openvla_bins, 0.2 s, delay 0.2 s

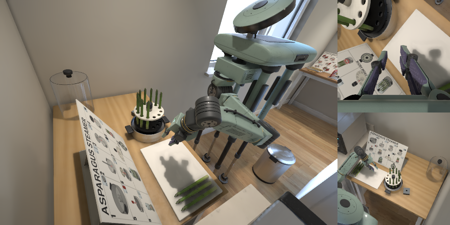R 2 100 617, -43 41 80, 81 56 15, 29. Base. Camera 1423, 12 -80 -59

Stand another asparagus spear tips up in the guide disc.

130 140 120 89 177 174 62 128 128 128
